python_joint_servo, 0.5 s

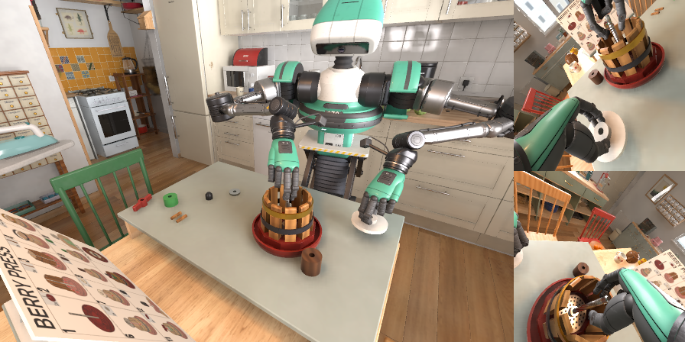R joints 82 40 -76 111 54 -73 46, 508 -38 253, 4 -3 -100, 91 42 2, 29, tips 15 25 124, 24 69 125, 6 69 125, -10 41 66, -21 40 59. L joints 70 74 -80 134 48 -57 48, 414 174 172, 0 0 -100, -93 37 0, 28, tips 15 -26 124, 24 -69 125, 6 -69 125, -10 -43 56, -22 -42 51. Torso joints 280. Base. Camera 1035 132 595, -80 -39 -45, -43 90 -3
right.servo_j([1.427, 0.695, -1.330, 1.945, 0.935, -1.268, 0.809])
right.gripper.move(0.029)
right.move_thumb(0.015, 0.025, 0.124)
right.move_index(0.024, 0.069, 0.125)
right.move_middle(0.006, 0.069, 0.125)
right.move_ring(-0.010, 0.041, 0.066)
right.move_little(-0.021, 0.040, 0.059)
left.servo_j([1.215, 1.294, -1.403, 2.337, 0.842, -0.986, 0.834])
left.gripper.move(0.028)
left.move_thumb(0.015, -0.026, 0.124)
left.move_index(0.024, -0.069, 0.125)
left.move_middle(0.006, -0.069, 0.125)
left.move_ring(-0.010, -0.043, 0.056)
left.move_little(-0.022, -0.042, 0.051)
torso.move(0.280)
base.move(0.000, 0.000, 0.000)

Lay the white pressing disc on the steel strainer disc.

right.servo_j([1.559, 0.707, -1.212, 1.928, 1.155, -1.374, 0.675])
right.move_little(-0.021, 0.039, 0.060)
left.servo_j([1.504, 0.984, -1.316, 2.200, 1.142, -1.239, 0.763])
left.gripper.move(0.012)
left.move_thumb(0.017, -0.042, 0.119)
left.move_index(0.022, -0.060, 0.123)
left.move_middle(0.006, -0.061, 0.122)
torso.move(0.279)
